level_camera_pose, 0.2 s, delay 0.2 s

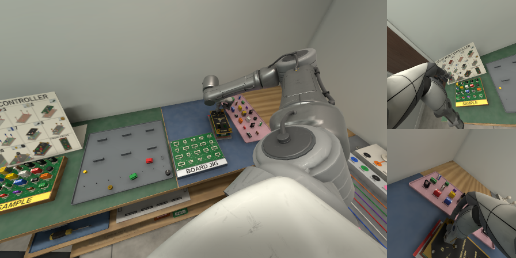R 180 583 669, -1 100 0, 95 1 32, 5, tips 17 36 122, 19 65 123, 7 48 68, -11 47 60. L -599 225 108, 0 100 0, 63 0 -77, 104, tips 9 10 133, 25 -112 135, 6 -113 135, -11 -113 131. Base. Head -39 48. Camera 642, 0 75 66, 100 0 0
R545646417499600500595501532005t500500500i500500500m500500500r500500500 L350556277500600500563500423104t500500500i500500500m500500500r500500500 B500500500 E500500

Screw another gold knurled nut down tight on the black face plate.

R545646417500600500600500501000t501509497i502490496 E501500
